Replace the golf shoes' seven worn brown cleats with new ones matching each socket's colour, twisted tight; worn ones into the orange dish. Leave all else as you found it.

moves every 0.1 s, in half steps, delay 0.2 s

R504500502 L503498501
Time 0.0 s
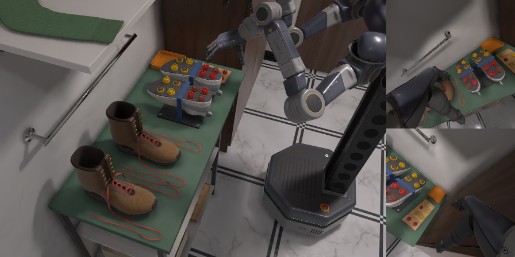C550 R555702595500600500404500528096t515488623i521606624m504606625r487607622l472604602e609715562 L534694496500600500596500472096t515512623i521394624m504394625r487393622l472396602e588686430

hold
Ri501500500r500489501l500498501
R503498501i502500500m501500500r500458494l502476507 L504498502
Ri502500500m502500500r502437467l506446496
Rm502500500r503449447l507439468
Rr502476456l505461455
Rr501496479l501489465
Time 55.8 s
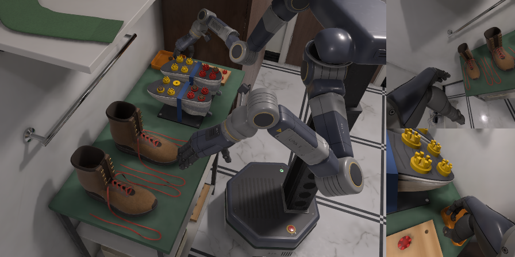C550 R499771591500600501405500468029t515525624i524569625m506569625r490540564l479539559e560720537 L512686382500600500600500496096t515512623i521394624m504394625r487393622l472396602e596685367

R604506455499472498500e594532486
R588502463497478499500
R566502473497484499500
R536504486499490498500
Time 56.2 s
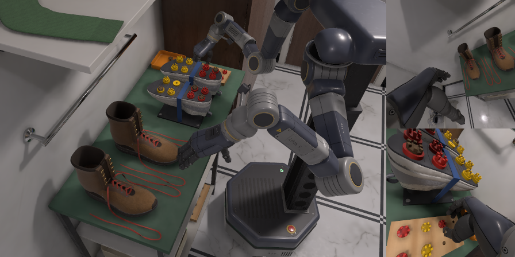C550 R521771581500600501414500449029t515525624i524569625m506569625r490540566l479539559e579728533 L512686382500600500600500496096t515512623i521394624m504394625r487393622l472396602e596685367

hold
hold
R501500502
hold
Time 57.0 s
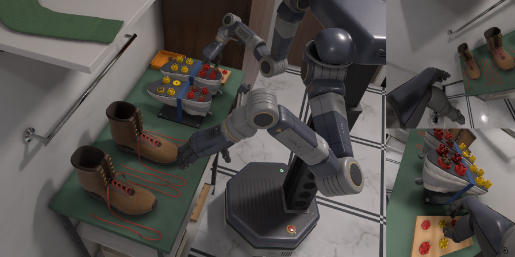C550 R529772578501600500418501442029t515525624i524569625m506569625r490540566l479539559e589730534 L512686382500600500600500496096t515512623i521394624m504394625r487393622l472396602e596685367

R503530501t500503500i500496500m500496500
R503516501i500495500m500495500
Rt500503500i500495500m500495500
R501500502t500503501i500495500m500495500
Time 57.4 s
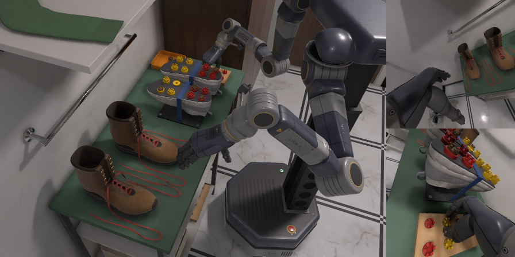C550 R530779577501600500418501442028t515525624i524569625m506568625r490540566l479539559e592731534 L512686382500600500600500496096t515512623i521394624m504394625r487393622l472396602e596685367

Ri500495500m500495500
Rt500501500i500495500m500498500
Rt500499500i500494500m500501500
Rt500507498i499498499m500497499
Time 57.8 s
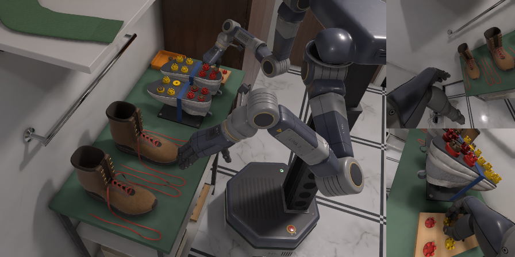C550 R530780578500600500418501442019t515528625i524562626m506563626r490540566l479539559e592731534 L512686382500600500600500496096t515512623i521394624m504394625r487393622l472396602e596685367

Rt501514497i499496498m500494498r500501498l500500498
Rr500500497
R503498501t501513496i499495498l501500497
R503486501t501513496i498494498m500493497r500500497
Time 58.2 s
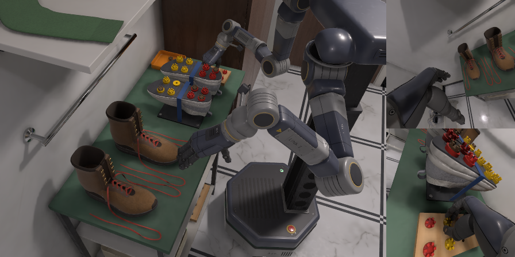C550 R530780578501600500418501442017t515529624i524561626m506562626r490540565l479539559e592731534 L512686382500600500600500496096t515512623i521394624m504394625r487393622l472396602e596685367

R501470502r500500497l501501498
R501444502r500500497l500500498
R501418502r500500497l500500498e467496493
R503398501e447490492
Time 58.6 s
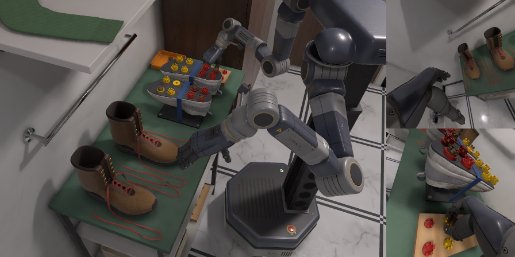C550 R530776578500600500418501442016t515530624i524561625m506562626r490540562l479540556e591731534 L512686382500600500600500496096t515512623i521394624m504394625r487393622l472396602e596685367

R502392499t501514496i499493498m500492497r500501497l500501498e435486495
R499416498t501516495i499492497l500501498
R497446495498498501500t501518495i499491497m499491496l500501498
R496462493498496501500t501515496i499493498m499492497r499501499
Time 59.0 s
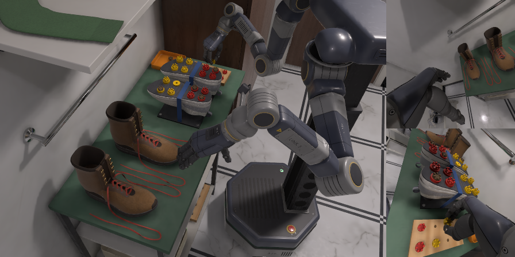C550 R530756577500600501418500442016t515530624i523561625m506562626r490540559l479540554e582729533 L512686382500600500600500496096t515512623i521394624m504394625r487393622l472396602e596685367

R494462494500496500500t501512497i499495499m500493497l500501499e486496512
R492462496m500493497r500501499e515508533
R489464488500496500500i499494498r500501499e534514547
R471464459499486498500t500513497r500502499e523508538
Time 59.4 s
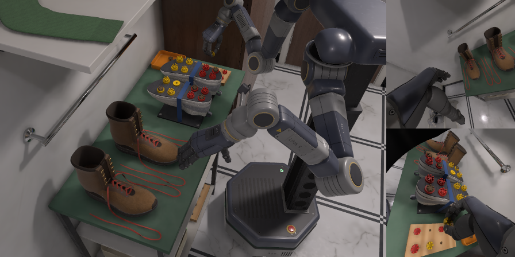C550 R528745576500600501420500440016t515530624i524561625m506562626r490541557l478541552e576727534 L512686382500600500600500496096t515512623i521394624m504394625r487393622l472396602e596685367

R446466430497476499500e497498524
R430478412498470501500t500514496e478494507
R426492407501468502500t501515496m500492497
R425498406500468500500i498493498
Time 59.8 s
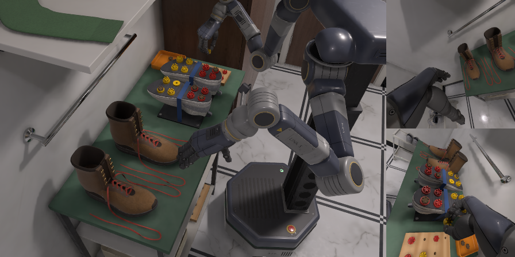C550 R521738567500600500426500433016t515529625i524560625m506562625r490543556l478542551e579729542 L512686382500600500600500496096t515512623i521394624m504394625r487393622l472396602e596684367

R426500407498470501500t501517495m500491496
R427498409498470501500t501518494i498492497
R430498412499468503500
R435502421499472503500
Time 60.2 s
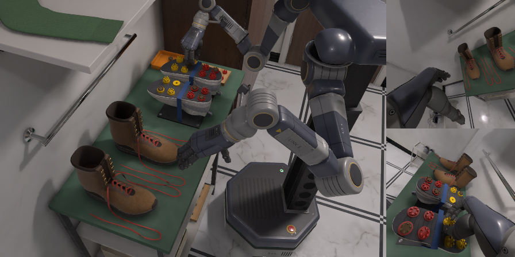C550 R505737547501600500444501417016t515530625i524560625m506562626r490543556l478542551e572726540 L512686382500600500600500496096t515512623i521394624m504394625r487393622l472396602e596685367

R446506433498478501500
R465520458498486501500
R486530483499492503500
R499522498
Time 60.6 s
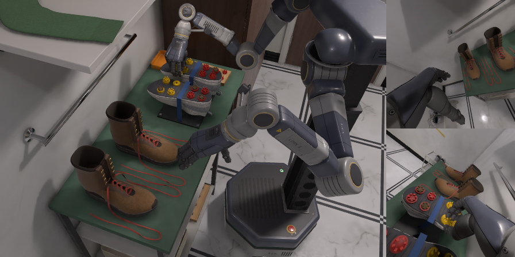C550 R490737529501600500462501408016t515530624i524560625m506562625r490543556l478542551e561721538 L512686382500600500600500496096t515512623i521394624m504394625r487393622l472396602e596685367

Rt500512497i499495499m499493497
hold
R502500503i499494498
Rm500493497
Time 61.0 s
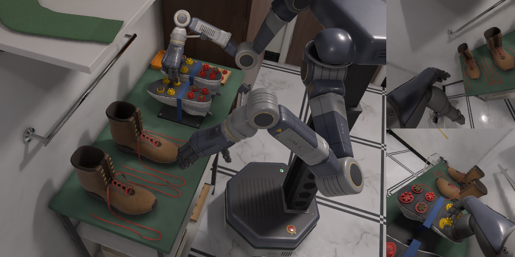C550 R488742526500600500465500406016t515530624i524561625m506562625r490543556l478542551e561721537 L512686382500600500600500496096t515512623i521394624m504394625r487393622l472396602e596685367

hold
hold
hold
R501500502
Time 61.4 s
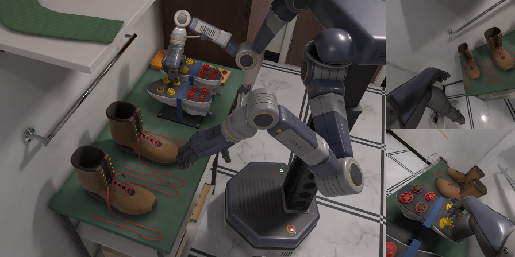C550 R488742526500600500465500406016t515529625i524560625m506562625r490543556l478542551e561721537 L512686382500600500600500496096t515512623i521394624m504394625r487393622l472396602e596685367

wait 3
R504504502
R503510501
R503512501500502500500
R503508501500506500500
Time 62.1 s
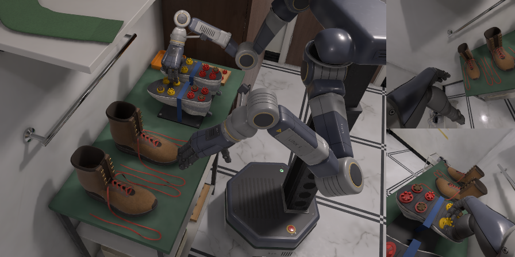C550 R488742526500600500465500406016t515529625i524560625m506562625r490543556l478542551e562721537 L512686382500600500600500496096t515512623i521394624m504394625r487393622l472396602e596685367

R502506503500508500500
R502506503500508500500
R501504502500506500500
Rt500513496
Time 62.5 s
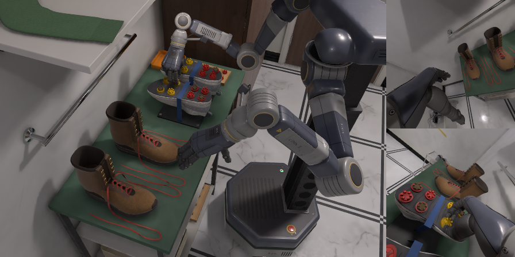C550 R488745526500600500462500408016t515529625i524560625m506562625r490543556l478542551e563722537 L512686382500600500600500496096t515512623i521394624m504394625r487393622l472396602e596685367

Rt501515496m500492497
Rt501517495i499493498m500491496
R501500502498504501500t501521493i498490497m500489495
R501500502498528501500t502529488i498486495m500485493
R501500502500556500500t503531488
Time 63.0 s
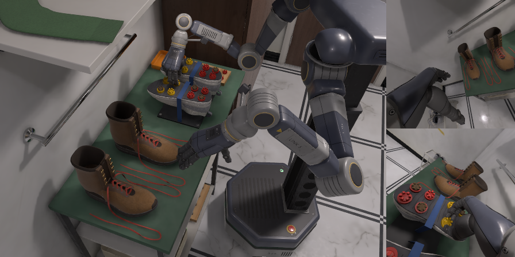C550 R488745526500600500459501409016t515530625i524561625m506561625r490543556l478542551e564723537 L512686382500600500600500496096t515512623i521394624m504394625r487393622l472396602e596685367

R501502502500578500500i497486495m499484493
R503502501500590500500
R502500503500594500500
R502502503500596500500
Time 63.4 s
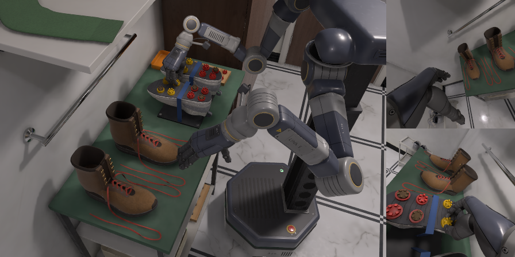C550 R488745526500600500429500430015t515530624i525559625m507561625r490543556l478542551e572726535 L512686382500600500600500496096t515512623i521394624m504394625r487393622l472396602e596685367

R502502503500598500500
R502502503500598500500e513500477
R502502503500596500500
R502500503502596499500
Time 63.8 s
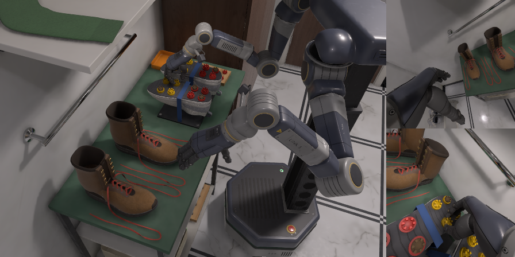C550 R488745526500600500400500493015t514531624i524560625m505561625r490543556l478542551e583729533 L512686382500600500600500496096t515512623i521394624m504394625r487393622l472396602e596685367

R502500503502598499500
R502500503500598500500
R504500502500598500500
R505500504500598500500
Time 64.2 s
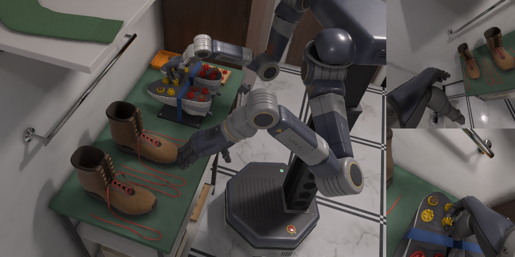C550 R488745526500600500416500554015t514531624i524560625m505561625r490543556l478542551e579727526 L512686382500600500600500496096t515512623i521394624m504394625r487393622l472396602e596685367

R505500504500598500500t508529488i497486494m500482491
R507498503500590500500
R507498503499556498500t512529488
R508498502499522498500t515529488i497489495m497480490
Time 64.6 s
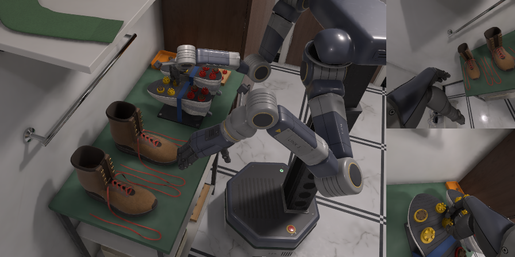C550 R488746526500600500482500598014t509532624i524558625m507563626r490543556l478542551e567719515 L512686382500600500600500496096t515512623i521394624m504394625r487393622l472396602e596685367

Rt518529488
hold
Rt515522492i498492497m497484493
Rt505508498i499497499m499494498
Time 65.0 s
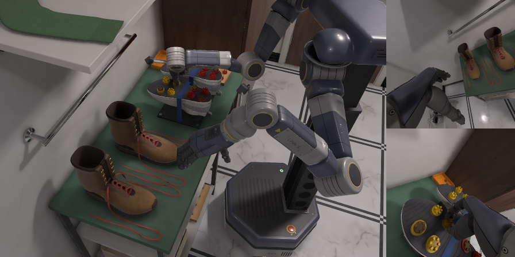C550 R487746526500600501506499600012t506533623i524557624m509563626r490543556l478542551e561714512 L512686382500600500600500496096t515512623i521394624m504394625r487393622l472396602e596685367

Rt500499500i500501500m500501500
Rt500498500i500502500m501502500
Rt500497500i499502500m501503500
Rt500496500i499502500m500504500
Rt504495501i499504500m499503500r500498504l501498502
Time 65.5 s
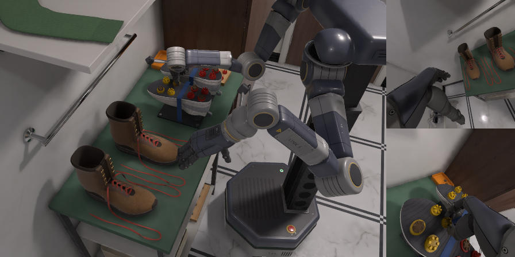C550 R488745526500600501507499600018t506531623i526561625m509565626r490543556l478542551e561714512 L512686382500600500600500496096t515512623i521394624m504394625r487393622l472396602e596685367

Rt506497501i499505500m498501500r500499503l501497503
Rt507499501i498505500r500498507l501498506
Rt505500500i499502500m498499499r500499504l500499505
R501496502t503498500i500502500m499501499
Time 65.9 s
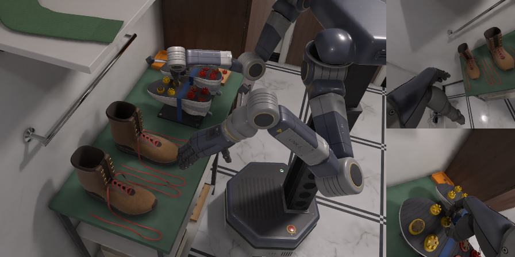C550 R488745526500600500507500600026t510526624i524566625m508568626r490542559l479539554e561714512 L512686382500600500600500496096t515512623i521394624m504394625r487393622l472396602e596685367

R498474501498496501500t502498500r500500502l500500502
R489454495500488500500r500500502
R460462479500464500500r500500502l500500502
R431482462500440500500r500500502
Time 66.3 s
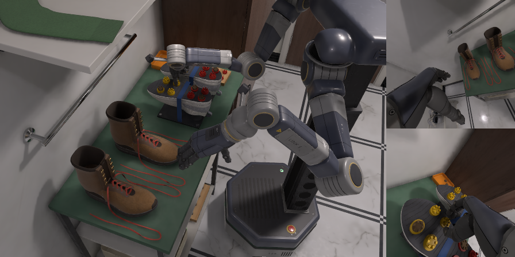C550 R488743526500600500506500600029t514525624i524569625m506569625r490541563l478539558e561714512 L512686382500600500600500496096t515512623i521394624m504394625r487393622l472396602e596685367

R430494460500438500500
R446498469498450501500r500499501
R470500484498472501500
R492498496
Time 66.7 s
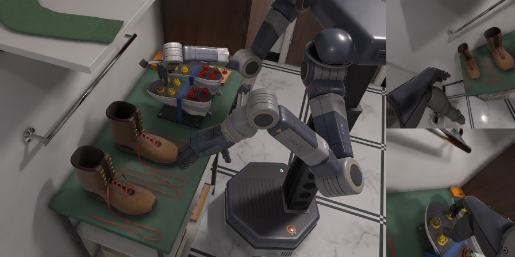C550 R475738518501600501466500594030t515524624i524569625m506569625r490541566l478539560e557711511 L512686382500600500600500496096t515512623i521394624m504394625r487393622l472396602e596685367

hold
hold
R501516502
R501534502500498500500
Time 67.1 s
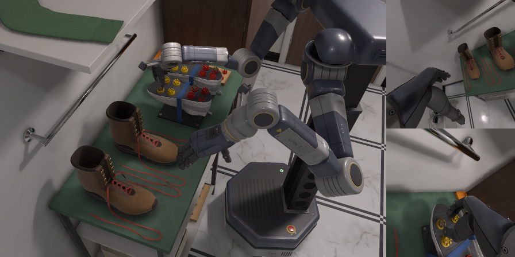C550 R472738516501600500459500591030t515524624i524569625m506569625r490540566l478539560e556710512 L512686382500600500600500496096t515512623i521394624m504394625r487393622l472396602e596685367

R502536503
R504528502t500504500i500496500m500496500
R504516502t500505500i500495500
Ri500495500m500495500
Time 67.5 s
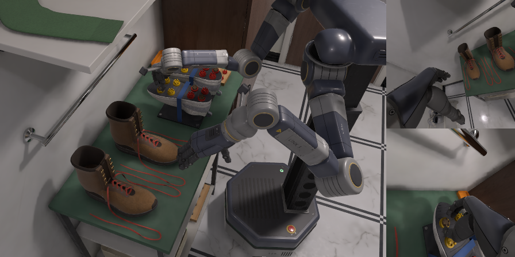C550 R472744516501600500458500591030t515524624i524569625m506569625r490540566l478539560e557711513 L512686382500600500600500496096t515512623i521394624m504394625r487393622l472396602e596685367

Rt500504500i500495500m500495500
Rt500504500i500495500m500495500
Rt500499500i500497500m500495500
Rt501509497i499496498m500496498r500500499l501500499
Rt502520493i498491497m499492496r500500497l501500497
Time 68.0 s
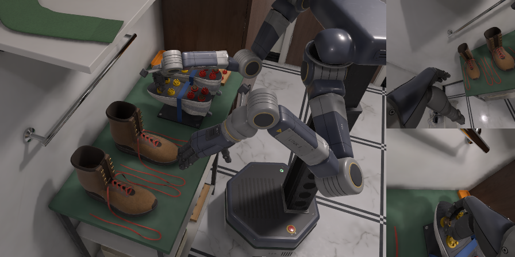C550 R472746516501600500458500591019t515529624i524563626m506563625r490540566l478539560e558712513 L512686382500600500600500496096t515512623i521394624m504394625r487393622l472396602e596685367

R503498501500498500500t503529489i498487495m499488494
R501498502500482500500t503527490r500500497l501500497
R502498503498462501500i498486495m500488495r500500497l501501497
R502496503498446501500
R501498502500436500500t501526490i497486495r500500497l500500498
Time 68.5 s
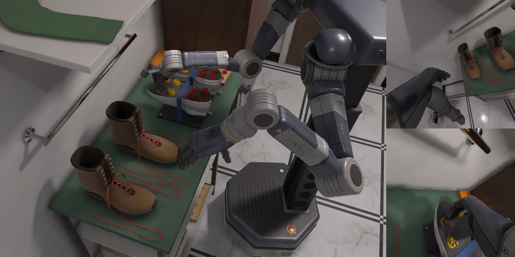C550 R472746516501600500453500588015t515532624i524562625m506561625r490540563l479539557e559713513 L512686382500600500600500496096t515512623i521394624m504394625r487393622l472396602e596685367

R500498500501428502500t498527489m499490495r500500497l500500498
R500498500498420501500
R500498500498416501500
R501498502500422500500r500501498l500501498
